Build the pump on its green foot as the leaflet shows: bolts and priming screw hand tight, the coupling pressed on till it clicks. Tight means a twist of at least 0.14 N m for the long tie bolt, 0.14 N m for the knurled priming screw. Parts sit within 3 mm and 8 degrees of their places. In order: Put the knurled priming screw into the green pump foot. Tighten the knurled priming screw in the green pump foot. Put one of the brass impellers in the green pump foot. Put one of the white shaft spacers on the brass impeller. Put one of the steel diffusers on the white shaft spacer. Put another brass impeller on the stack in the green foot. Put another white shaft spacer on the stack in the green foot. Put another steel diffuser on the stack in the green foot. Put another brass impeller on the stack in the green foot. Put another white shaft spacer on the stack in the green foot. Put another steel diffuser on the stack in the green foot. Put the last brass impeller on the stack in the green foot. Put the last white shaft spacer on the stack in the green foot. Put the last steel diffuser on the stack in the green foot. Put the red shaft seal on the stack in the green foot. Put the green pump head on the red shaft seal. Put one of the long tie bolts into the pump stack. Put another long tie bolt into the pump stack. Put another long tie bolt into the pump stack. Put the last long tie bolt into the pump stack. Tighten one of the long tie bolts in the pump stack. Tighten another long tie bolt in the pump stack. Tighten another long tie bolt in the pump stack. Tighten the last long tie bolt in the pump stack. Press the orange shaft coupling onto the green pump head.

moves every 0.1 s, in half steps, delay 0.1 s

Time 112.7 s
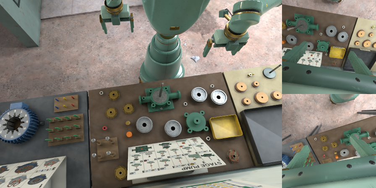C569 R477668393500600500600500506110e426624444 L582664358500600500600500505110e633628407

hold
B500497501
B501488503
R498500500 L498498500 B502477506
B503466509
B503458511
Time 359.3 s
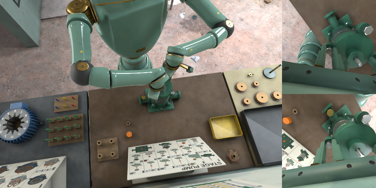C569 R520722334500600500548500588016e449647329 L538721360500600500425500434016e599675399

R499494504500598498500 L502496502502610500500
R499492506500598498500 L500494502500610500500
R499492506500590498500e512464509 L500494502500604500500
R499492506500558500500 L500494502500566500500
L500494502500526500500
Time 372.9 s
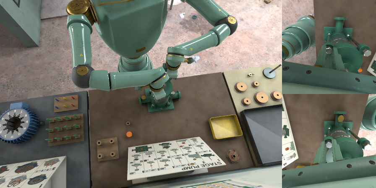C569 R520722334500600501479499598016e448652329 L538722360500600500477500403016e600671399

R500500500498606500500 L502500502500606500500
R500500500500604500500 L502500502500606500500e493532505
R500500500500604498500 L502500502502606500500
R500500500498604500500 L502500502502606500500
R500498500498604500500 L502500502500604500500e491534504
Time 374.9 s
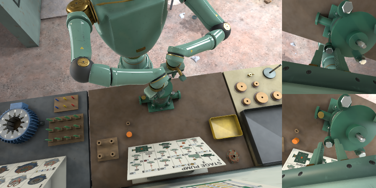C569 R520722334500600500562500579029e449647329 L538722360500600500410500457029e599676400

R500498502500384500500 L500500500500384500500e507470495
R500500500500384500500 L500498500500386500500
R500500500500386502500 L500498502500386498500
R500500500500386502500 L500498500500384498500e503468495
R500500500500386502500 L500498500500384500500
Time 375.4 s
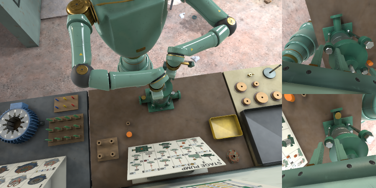C569 R520722334500600500463500593029e447655328 L538722360500600500492500400029e600668398

R500500500500384500500 L500498500500384500500
R500498502500386500500 L500498502500386500500
R500498502500386502500 L500500502500386500500e502472498
R500500500500386502500 L500498502500386500500
R500500500500384500500 L500498500500384500500
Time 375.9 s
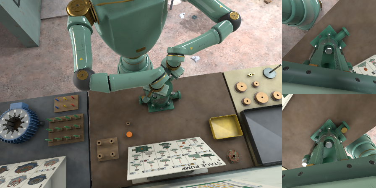C569 R520722334500600500401500515029e447663329 L538722360500600500582500443029e601659397

R500500500500384500500 L500498500500384500500
R500500502500386500500 L500500500500386500500e498472498
R500500502500386502500 L500498502500386498500
R500500502500386502500 L500498502500386498500
R500498500500392500500 L500498500498392500500
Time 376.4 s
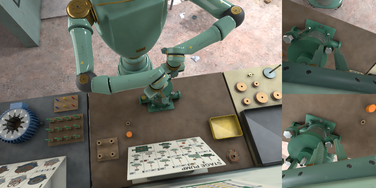C569 R520722334500600500437500422029e447671330 L539722360500600500591500542029e599650396

R500500502500430500500 L500500500498430500500e498490500
R500500502 L500498502500474500500
R500498500500496500500
R500498500500500500471 L500500502500500500471
hold
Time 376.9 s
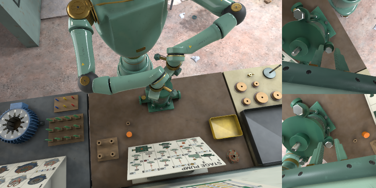C569 R520722334500600500474500403029e447673330 L539722360500600500566500575028e599649396

hold
hold
R498500500498508500500 L500500502500508500500
R498500500498546500500 L500500502500540500500
R498500500500588500500 L500500502502576500500
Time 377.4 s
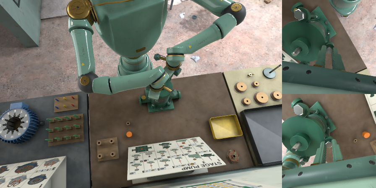C569 R520722334500600500469500405016e446672330 L538722359500600500569500572016e599650396

R498500500500608500500 L502500502502594500500
R498500500500612498500 L502500502502598500500
R498500500498612498500 L501500504500600500500
R498500500498614500500 L501500504500600500500
R498500500500614500500 L501500504502598500500
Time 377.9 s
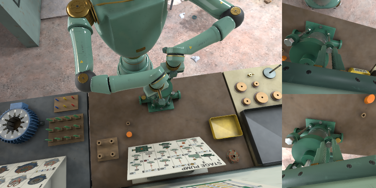C569 R520722334501600500404501471016e446664329 L538722359500600499600500496016e600656397

R498500500500614500500 L501500504502598500500e503532505
R498500500500614500500 L502500502502600500500
R498500500500614500500 L504500503502600500500
R498500500500614500500 L504500503500598500500
R500500500500614500500 L504500503500598500500
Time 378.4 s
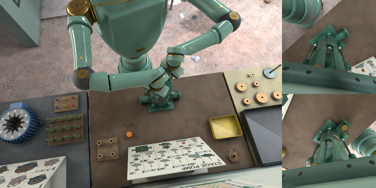C569 R520722334500600500425500566016e447657328 L538722359499600500560500420016e601663398

R500500500500612500500 L504500503500600498500e497532504
R500500500500612500500 L504500503500600498500
R500500500500614500500 L504500503500600500500
R500500500500614500500 L504500503500600500500
R500500500498616500500 L504500503500600500500
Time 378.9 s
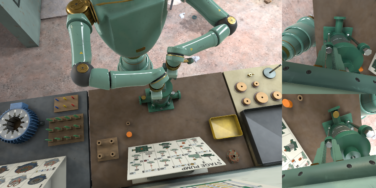C569 R520722334500600501516500599016e449649329 L538722360499600500476500403016e600671399

R500500500498608500500 L502500502500594498500e493530503
R498498502500570500500 L499500504502562498500
R498498502500528500500 L499500504502526500500
hold
L499500504500502500500
